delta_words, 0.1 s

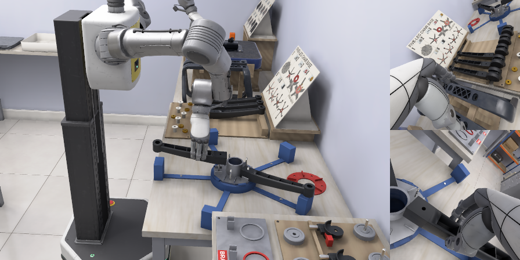R 48 723 1218, -5 98 18, -4 18 -98, 28, tips 15 28 134, 25 71 135, 6 71 135, -11 71 132. L 32 527 2092, 0 100 0, -75 0 66, 104, tips 9 10 133, 25 -112 135, 6 -113 135, -11 -113 131. Base. Camera 1620, 2 46 89, 100 -4 0

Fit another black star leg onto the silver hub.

R down 1 away 2 tipaway 0 close 15t505539484i497479493m500488496r500492497 L right 0t500500500i500500500m500500500
